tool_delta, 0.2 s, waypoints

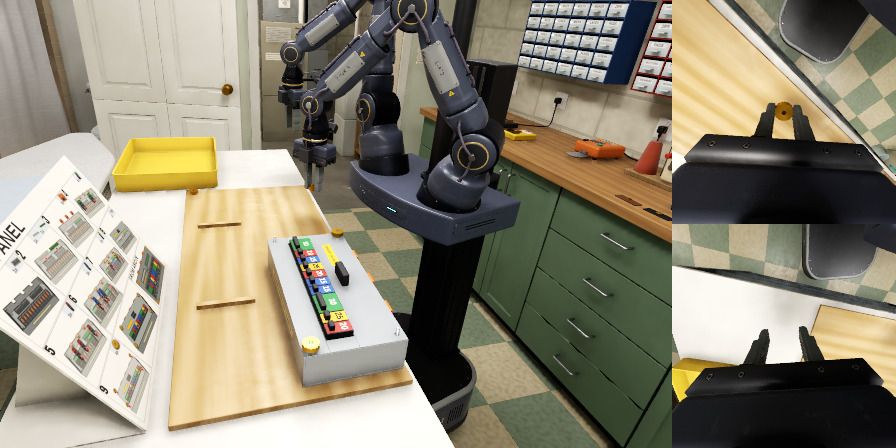R -124 347 1383, 1 100 1, 53 0 -85, 42. L -38 431 1073, 0 100 0, 81 0 -59, 25. Base. Camera 532, 3 45 89, 100 -6 0

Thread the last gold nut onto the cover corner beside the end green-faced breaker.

R500500500500500500500 L441579468499500434475 B500499500
